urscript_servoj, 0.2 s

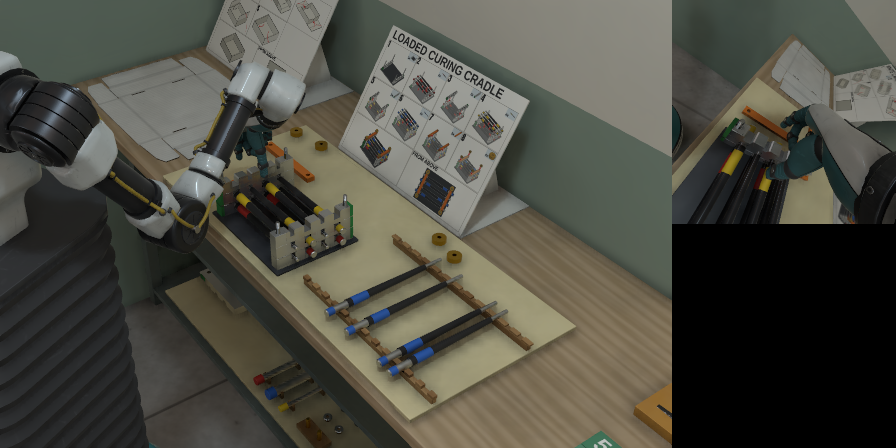R joints 31 6 97 40 -104 -49, 520 -166 112, 0 0 -100, 43 90 0, 49, tips 15 5 127, 22 90 128, 5 48 102, -10 40 66, -22 39 60. Torso joints 348. Base. Camera -793 -1117 1138, 70 40 -59, 50 -87 0
servoj([0.5325, 0.1021, 1.7005, 0.7020, -1.8217, -0.8498])
rq_move(125)
set_thumb([0.015, 0.005, 0.127])
set_index([0.022, 0.090, 0.128])
set_middle([0.005, 0.048, 0.102])
set_ring([-0.010, 0.040, 0.066])
set_little([-0.022, 0.039, 0.060])
set_torso([0.348])
set_base([0.000, 0.000, 0.0000])

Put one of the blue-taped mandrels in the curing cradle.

rq_move(64)
set_thumb([0.016, -0.012, 0.123])
set_index([0.017, 0.105, 0.124])
set_middle([0.006, 0.044, 0.076])
set_little([-0.021, 0.039, 0.059])
